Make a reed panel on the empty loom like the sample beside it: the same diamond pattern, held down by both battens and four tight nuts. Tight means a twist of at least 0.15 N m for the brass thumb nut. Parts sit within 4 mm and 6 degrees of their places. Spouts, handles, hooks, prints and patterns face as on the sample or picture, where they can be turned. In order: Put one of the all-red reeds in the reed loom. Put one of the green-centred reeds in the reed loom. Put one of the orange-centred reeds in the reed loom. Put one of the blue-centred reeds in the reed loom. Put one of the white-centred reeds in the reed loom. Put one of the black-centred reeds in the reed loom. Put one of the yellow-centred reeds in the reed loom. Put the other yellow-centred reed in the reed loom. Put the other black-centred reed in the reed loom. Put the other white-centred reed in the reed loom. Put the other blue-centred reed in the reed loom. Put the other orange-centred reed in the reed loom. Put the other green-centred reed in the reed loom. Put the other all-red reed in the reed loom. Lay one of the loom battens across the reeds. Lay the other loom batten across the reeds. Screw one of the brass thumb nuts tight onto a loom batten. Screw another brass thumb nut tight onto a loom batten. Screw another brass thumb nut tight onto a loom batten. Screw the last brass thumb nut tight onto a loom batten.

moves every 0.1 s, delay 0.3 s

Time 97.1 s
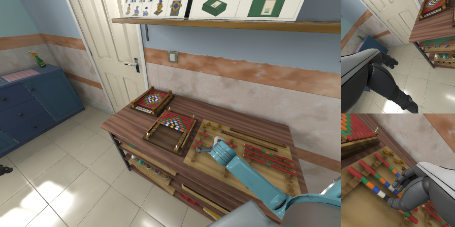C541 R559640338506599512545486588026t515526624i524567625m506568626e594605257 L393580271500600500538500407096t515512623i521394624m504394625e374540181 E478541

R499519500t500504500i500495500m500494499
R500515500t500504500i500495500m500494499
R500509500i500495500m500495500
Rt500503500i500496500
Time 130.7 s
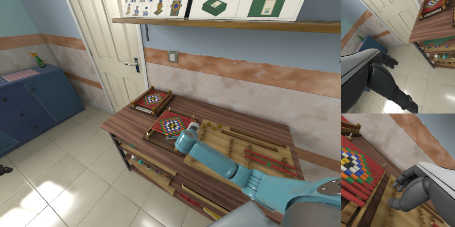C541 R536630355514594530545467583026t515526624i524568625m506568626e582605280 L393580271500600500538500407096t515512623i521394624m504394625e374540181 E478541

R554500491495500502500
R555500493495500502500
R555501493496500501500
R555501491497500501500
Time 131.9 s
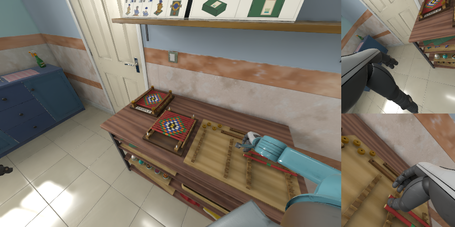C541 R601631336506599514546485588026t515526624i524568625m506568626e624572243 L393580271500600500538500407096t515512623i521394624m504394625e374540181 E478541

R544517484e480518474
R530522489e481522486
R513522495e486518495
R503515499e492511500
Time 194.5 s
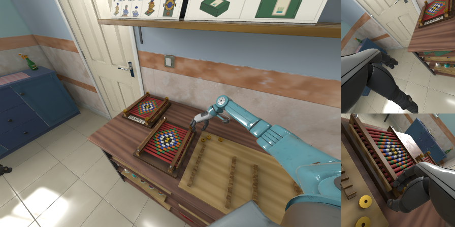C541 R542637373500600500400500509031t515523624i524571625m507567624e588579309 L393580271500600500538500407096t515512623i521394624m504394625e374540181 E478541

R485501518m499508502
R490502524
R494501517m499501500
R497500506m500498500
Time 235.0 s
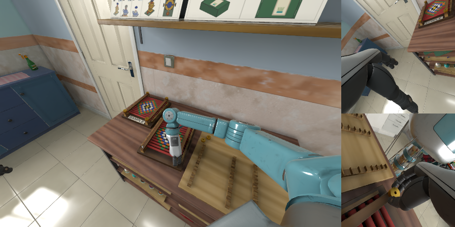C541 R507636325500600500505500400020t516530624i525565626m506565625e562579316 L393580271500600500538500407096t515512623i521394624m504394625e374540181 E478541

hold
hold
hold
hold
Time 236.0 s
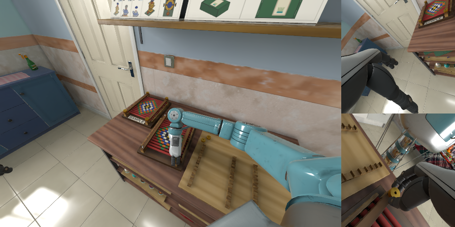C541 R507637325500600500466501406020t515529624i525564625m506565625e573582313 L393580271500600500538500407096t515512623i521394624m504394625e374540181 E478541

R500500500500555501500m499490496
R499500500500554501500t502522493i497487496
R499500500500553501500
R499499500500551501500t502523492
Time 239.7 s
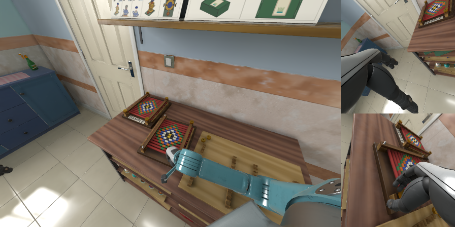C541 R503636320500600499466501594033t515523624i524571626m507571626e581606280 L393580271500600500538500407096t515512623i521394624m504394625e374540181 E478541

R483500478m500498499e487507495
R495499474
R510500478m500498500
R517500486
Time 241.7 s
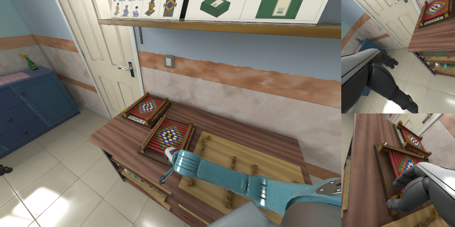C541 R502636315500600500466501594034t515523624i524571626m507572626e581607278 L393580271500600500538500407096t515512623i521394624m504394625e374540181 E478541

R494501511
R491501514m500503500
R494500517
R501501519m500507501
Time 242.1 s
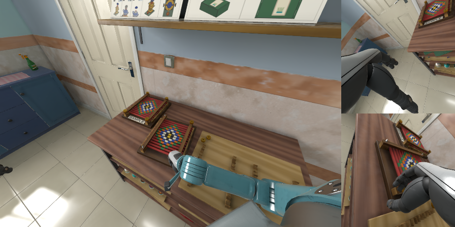C541 R505636313500600500466501594031t515523624i524571626m506567625e582606278 L393580271500600500538500407096t515512623i521394624m504394625e374540181 E478541

R510501520
R517502520m500505501
R514501513m500501501
Rm500499500
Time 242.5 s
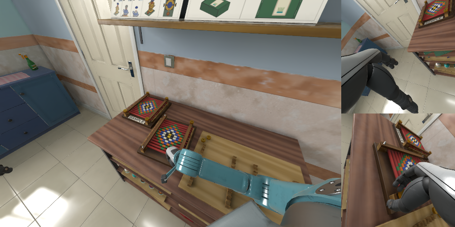C541 R503636320500600499466501594033t515523624i524571626m507571625e581605281 L393580271500600500538500407096t515512623i521394624m504394625e374540181 E478541

Rm500497500
hold
hold
R487501493
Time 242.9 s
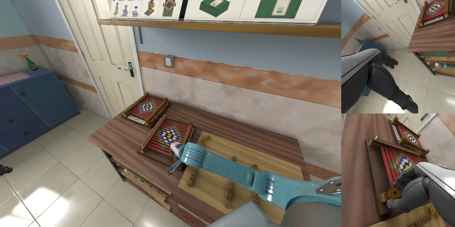C541 R507636324500600499466501594034t515523624i524571626m507573626e584604281 L393580271500600500538500407096t515512623i521394624m504394625e374540181 E478541

R477501485500499501500
R482500477500498501500
R497499474501498500500
R511500478500498500500e515498491
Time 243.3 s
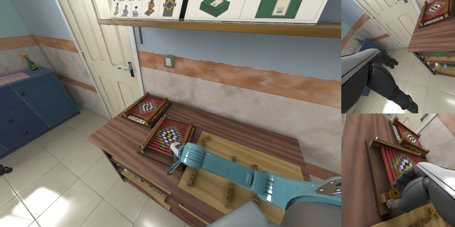C541 R503637322500600499466501594033t515523624i524571626m507571625e580606280 L393580271500600500538500407096t515512623i521394624m504394625e374540181 E478541

R517500487500498500500e522493495
R511500497500498500500
R502500504
R495501510500499500500
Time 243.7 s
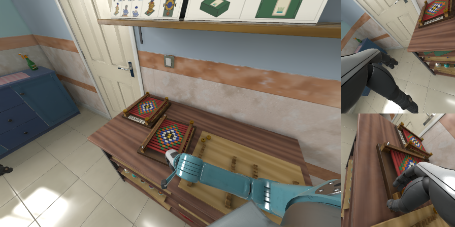C541 R504636313500600500463500593033t515523624i524571626m507571625e584606277 L393580271500600500538500407096t515512623i521394624m504394625e374540181 E478541

R492501514500498500500
R494501517m499504501
R499501518500499500500m499505501
R508500520500499500500
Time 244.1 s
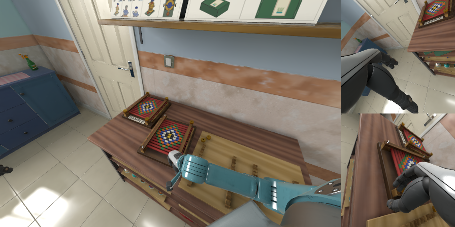C541 R504636315500600500461500592031t515523624i524571626m507567624e584605279 L393580271500600500538500407096t515512623i521394624m504394625e374540181 E478541

R513500520500498500500m499504501
R501500507
R485500489500499500500m500499500
R486499476500498500500m501498500
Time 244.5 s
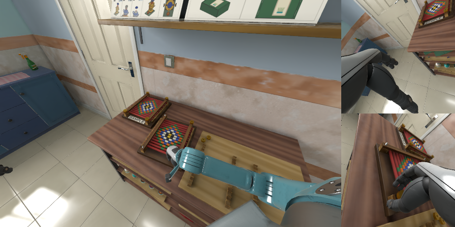C541 R505637322500600500459500591034t515523624i524571626m506573626e586603282 L393580271500600500538500407096t515512623i521394624m504394625e374540181 E478541

R499499473
R513500479500498500500
R518501488
R511500498500498500500
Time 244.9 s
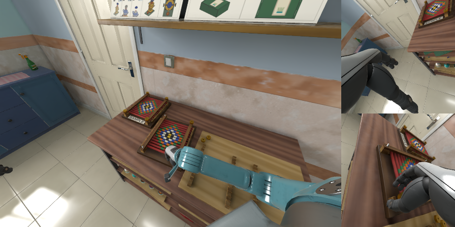C541 R502636317500600500456500590034t515523624i524571626m506572626e584605279 L393580271500600500538500407096t515512623i521394624m504394625e374540181 E478541

R501500504e503496507
R494500510500499499500m499500499e494499510
R491501513500499500500e490501510
R493501516500498500500
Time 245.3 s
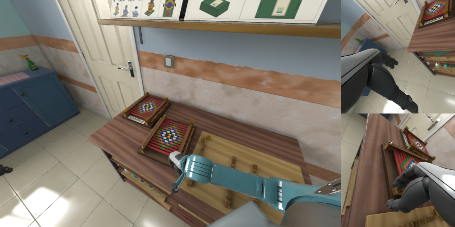C541 R506636313499600500454500589033t515523624i524571626m507570626e589603278 L393580271500600500538500407096t515512623i521394624m504394625e374541181 E478541

R498501519m500505501
R506499522500499500500
R511500522500499500500m500504501
R500500506500498500500m499501501
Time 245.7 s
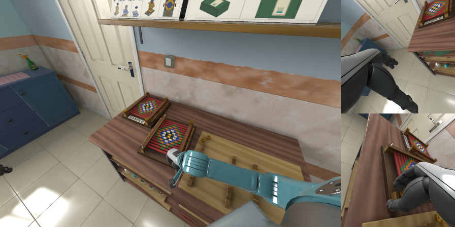C541 R503636317500600500451500587032t515523624i524571626m506569624e586603282 L393580271500600500538500407096t515512623i521394624m504394625e374540181 E478541

R486500487m500499501
R488499475500498500500m500498500
R501500474
R515500481500498500500
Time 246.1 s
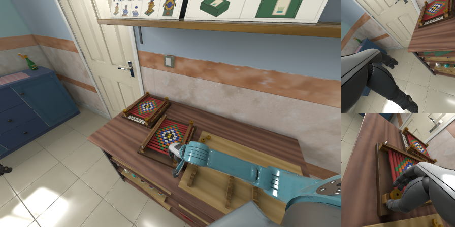C541 R504636321500600500449500586034t515523624i524571626m506573626e586602283 L393580271500600500538500407096t515512623i521394624m504394625e373540181 E478541

R519500490
R511500498500498500500
R501501504
R493501509500499500500
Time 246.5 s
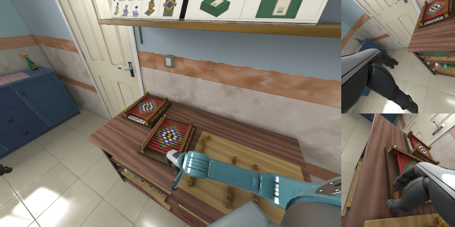C541 R506636313500600500447500585033t515523624i524571626m506571625e591601279 L393580271500600500538500407096t515512623i521394624m504394625e374540181 E478541

R490501512500499500500
R492501515500498500500m500504501
R496500518m500505501
R504499522500499500500m500504501
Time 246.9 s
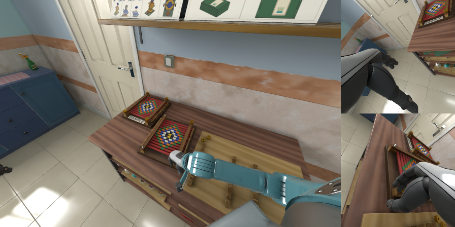C541 R505636314499600500446500584031t515523624i524571626m506567624e590601281 L393580271500600500538500407096t515512623i521394624m504394625e374540181 E478541

R509500522500499499500m499504501
R500500506500498500500
R487500486500498500500m500499500
R490500474500498500500m500498500e496506493
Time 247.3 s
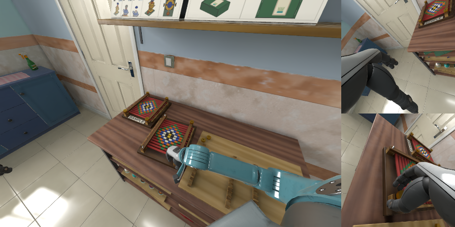C541 R505636322500600500444500583034t515523624i524571626m507573626e590599285 L393580271500600500538500407096t515512623i521394624m504394625e374540181 E478541

R503500473e508500490
R516500482500498500500
R520500491
R512500500500498500500
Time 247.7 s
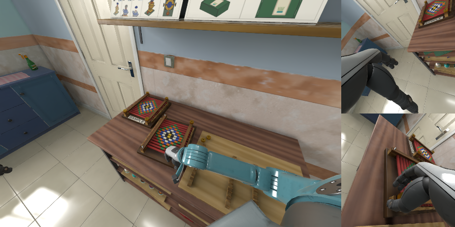C541 R503636316500600500441500581034t515523624i524571626m506572626e590601282 L393580271500600500538500407096t515512623i521394624m504394625e374540181 E478541

R500500504
R492501509500499500500
R489500512500498500500m500502500
R491500515m500504501
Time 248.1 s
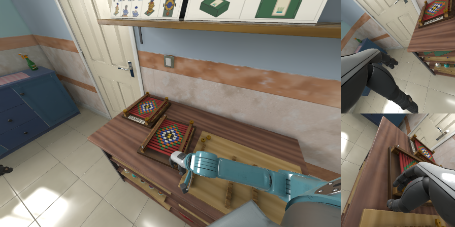C541 R508636313499600500439500579033t515523624i524571626m506570625e595598281 L393580271500600500538500407096t515512623i521394624m504394625e374540181 E478541

R495501518500499500500m500505501
R502501522500499500500
R509501525m500504501
R508501517500499500500
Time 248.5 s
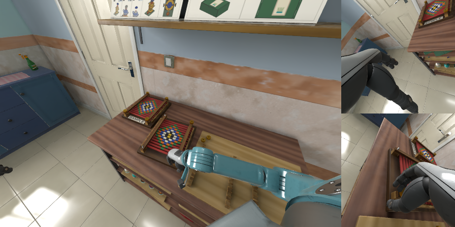C541 R505637317499600499437500578032t515523624i524571626m507569625e591599284 L393580271500600500538500407096t515512623i521394624m504394625e374540181 E478541

R503500507m500499500
Rm500498500
R500500500
hold
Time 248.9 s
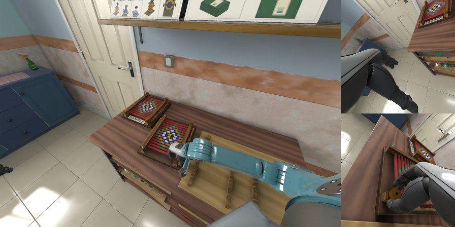C541 R507637324499600499436500577034t515523624i524571626m507573626e593596287 L393580271500600500538500407096t515512623i521394624m504394625e374540181 E478541

R495500494
R487500483501499499500
R488500475501498499500
R499500473500497500500
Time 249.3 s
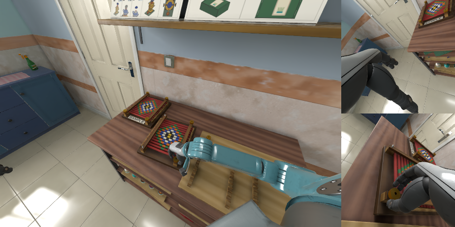C541 R507637324500600500436500577033t515523624i524571626m507571626e593597286 L393580271500600500538500407096t515512623i521394624m504394625e374540181 E478541

R512500478500497500500
R521500488500497500500
R518500498500497500500
R506500503500497500500
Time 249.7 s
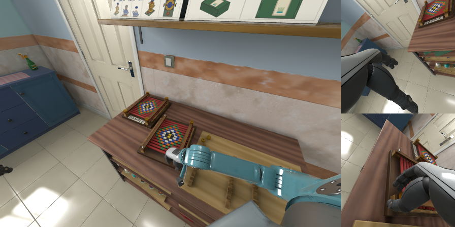C541 R505637314500600500434500575033t515523624i524571626m507571626e594598283 L393580271500600500538500407096t515512623i521394624m504394625e374540181 E478541

R496501507500498499500m499500499
R489501509500498500500
R488501512500498500500
R491500516500498500500m499505501
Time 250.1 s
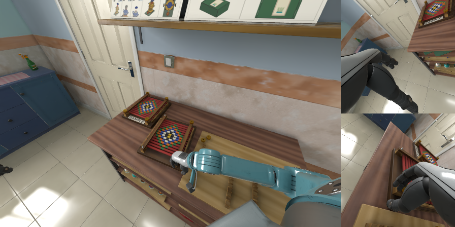C541 R509637313500600501430500572032t515523624i524571626m507569625e598595283 L393580271500600500538500407096t515512623i521394624m504394625e374540181 E478541

R497500520500498500500
R503499526500498500500m500505502
R503500516500498500500
R494500494500497500500m500500501e496501503
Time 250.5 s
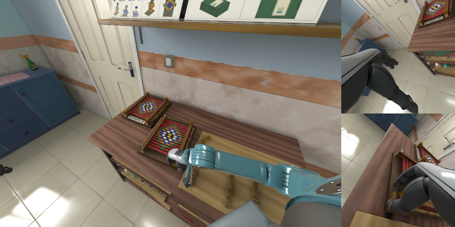C541 R505637317500600500428500569033t515523624i524571626m506570624e594596286 L393580271500600500538500407096t515512623i521394624m504394625e374540181 E478541

R492500476500497500500m500498500e498504496
R502500473500497500500
R515500480500498500500m500498499
R523500491500498500500
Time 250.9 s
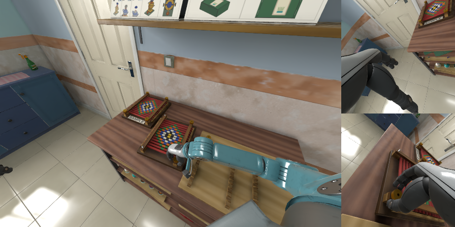C541 R504637319500600500425500566034t515523624i524571626m506573626e594595287 L393580271500600500538500407096t515512623i521394624m504394625e374540181 E478541

R518500500500497500500
R506501504500497500500
R495501506500498499500
R488501508500498499500
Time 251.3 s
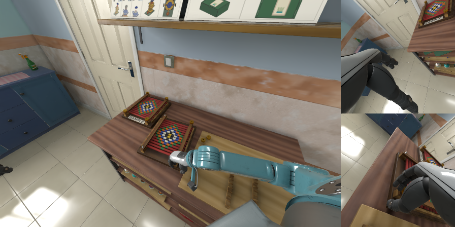C541 R510637313500600500423500564033t515523624i524571626m506571625e602591285 L393580271500600500538500407096t515512623i521394624m504394625e374540181 E478541

R486501510500497500500
R488501514m500506502
R494500519500498500500m500506502
R500499526500498500500
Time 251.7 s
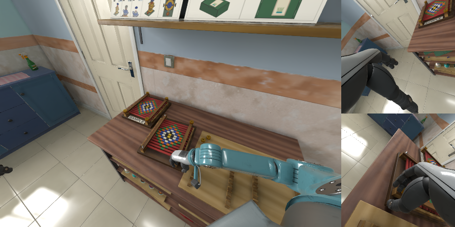C541 R508637315500600501420500561031t515523624i524571626m506567624e599592287 L393580271500600500538500407096t515512623i521394624m504394625e374540181 E478541

R500500517500497500500
R494500493500497500500
R496500475500497500500m500498499
R507500472500498500500
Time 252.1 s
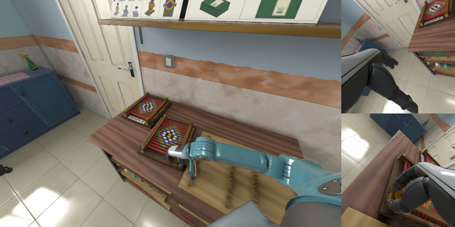C541 R506637323500600500418500558034t515523624i524571626m507573626e597591291 L393580271500600500538500407096t515512623i521394624m504394625e374540181 E478541

R518500482500498500500
R523500495500497500500
R517500503
R505500504500498500500
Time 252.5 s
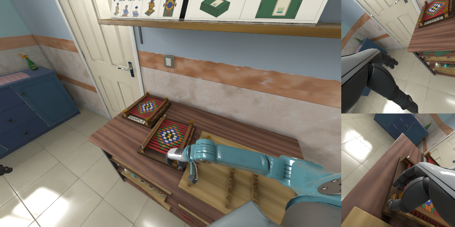C541 R507637314500600500416500555033t515523624i524571626m506572625e601590287 L393580271500600500538500407096t515512623i521394624m504394625e374540181 E478541

R494500505500498500500
R487500506500497500500
R485501509500497500500
R487501512m499504502
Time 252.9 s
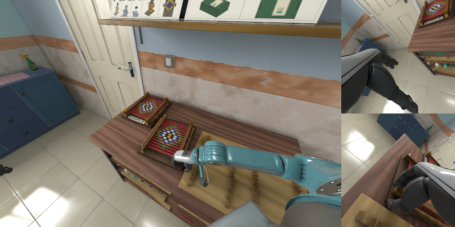C541 R512637314500600500414500551032t515523624i524571626m507570625e604587288 L393580271500600500538500407096t515512623i521394624m504394625e374540181 E478541

R492500518500498500500
R497499525500497500500
R498500517m499502500
R495500493500498500500
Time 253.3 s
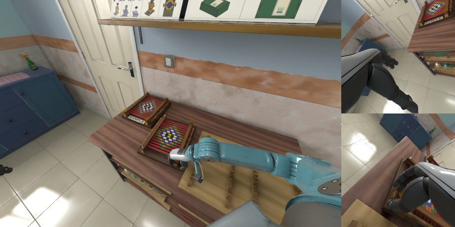C541 R507637317500600500412500548033t515523624i524571626m507570625e599589291 L393580271500600500538500407096t515512623i521394624m504394625e374540181 E478541

R499500475500497500500m501499499
R510500474500497500500
R520500485500498500500
R523500498500498500500m500499500
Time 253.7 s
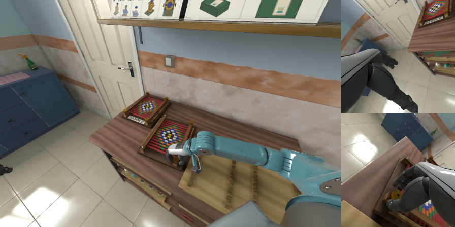C541 R505637319500600500410500545034t515523624i524571626m506573626e599589291 L393580271500600500538500407096t515512623i521394624m504394625e374540181 E478541

R517500505500497500500
R505500505500497500500
R494501504500497499500
R487501504500498499500
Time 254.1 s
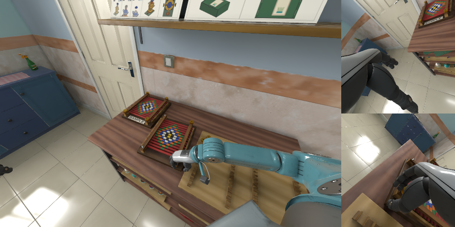C541 R513637314500600500409500541033t515523624i524571626m507571625e606583289 L393580271500600500538500407096t515512623i521394624m504394625e374540181 E478541

R484501506500498500500
R485501510500498500500m499505502
R489501517500497500500m499505502
R494501525m499505501
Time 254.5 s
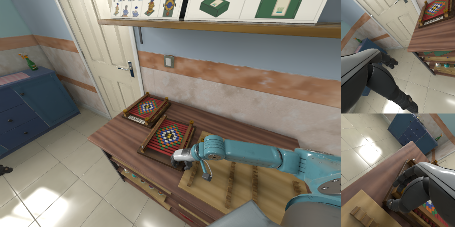C541 R511637316500600500407500538031t515523624i524571626m507567624e603585291 L393580271500600500538500407096t515512623i521394624m504394625e374540181 E478541

R498501524500498500500
R499500512500499500500
Rm501499500
Rm501498500
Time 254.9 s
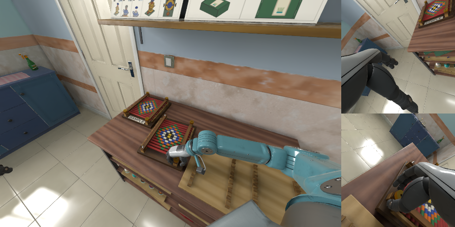C541 R507637323500600500406500535034t515523624i524571626m506573626e599585295 L393580271500600500538500407096t515512623i521394624m504394625e374540181 E478541

hold
Rt500503500i500496500m500497500
R500501500t500505500i500493500m500494500
R500501500500501500500
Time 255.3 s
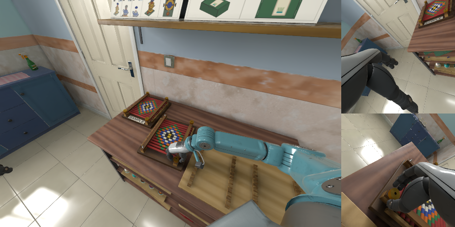C541 R507637324500600500406500534033t515523624i524571626m507572626e598585296 L393580271500600500538500407096t515512623i521394624m504394625e374540181 E478541

Rt500504500i500493499m500494499
R500500500500503500500t500499500i500498500
R500500500500512500500t501514496i499491497m500493497
R500500499500523500500t503530489i498485494m499487494
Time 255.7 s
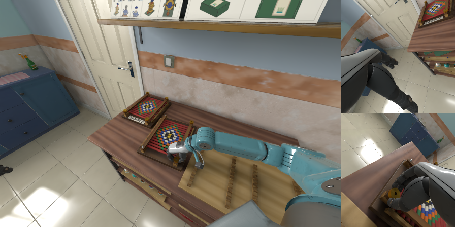C541 R507637324500600500406500535024t515526625i524565626m507566626e598585295 L393580271500600500538500407096t515512623i521394624m504394625e374540181 E478541

R500500499500529500500t505540482i497479492m499482492
R500500500500531500500t506538483m499483492
R499500500500531500500i496480492m499481491
R499500500500531500500t506537482e480522486
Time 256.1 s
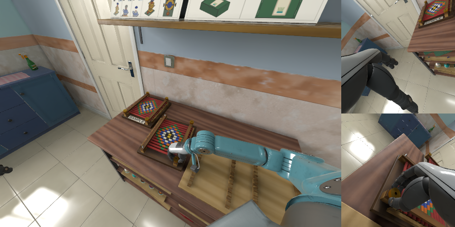C541 R507637324500600500419500559019t514529624i525563625m506564625e597591291 L393580271500600500538500407096t515512623i521394624m504394625e374540181 E478541

R499500500500531500500t506536483m499482492
R499500499500532500500t506534485i496481493m499483493
R499500499500532500500t506533486i497482493m499484493
R499500499500531499500t506531488i497483494m498485494
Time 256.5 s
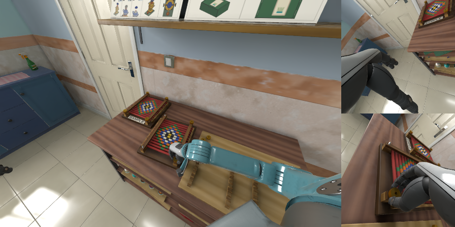C541 R507637324500600500452500588019t514529624i524563625m507564625e589600285 L393580271500600500538500407096t515512623i521394624m504394625e374540181 E478541

R499500499500531499500t505528489i497484494m498486494e467515492
R499500500500531500500t505526490i497485495m499487495
R499500500500531500500t504525491i497486495m500488495
R499500500500529499500
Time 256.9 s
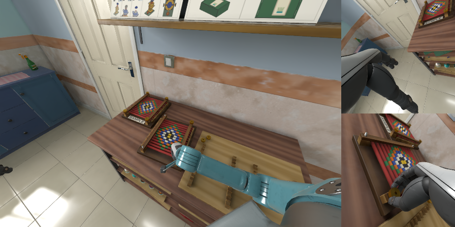C541 R507637324500600500496500600019t515529624i525563625m506564625e576607279 L393580271500600500538500407096t515512623i521394624m504394625e374540181 E478541

R498500500500518499500i497485495
hold
R499500499500501500500t504527490m499487495
Rt505528489i497484494m499487494
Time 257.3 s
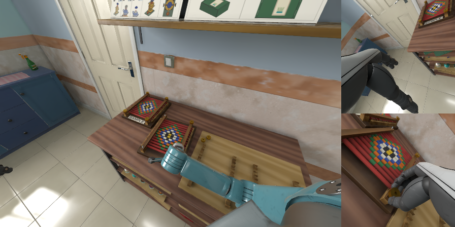C541 R507637324500600500533500594019t515529624i524563626m506564625e564611276 L393580271500600500538500407096t515512623i521394624m504394625e374540181 E478541

hold
Rt502515496i498492498m500493498
R499499500499499500500t499500500i500500501m501500500
Rt500499500i500501500m500501500
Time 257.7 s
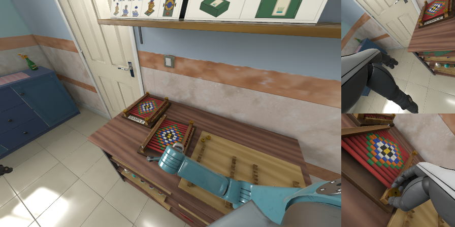C541 R507637324500600500535499594019t515529624i525563626m506564625e564611276 L393580271500600500538500407096t515512623i521394624m504394625e374540181 E478541

R499500500500499501500t500498500i500501500m500501500
R499500499500487501500t500498500i500502499m500502500
R500500499500466500500t500498500m500502500
R501500499500449500500t500495500i500506499m500506499e557480516
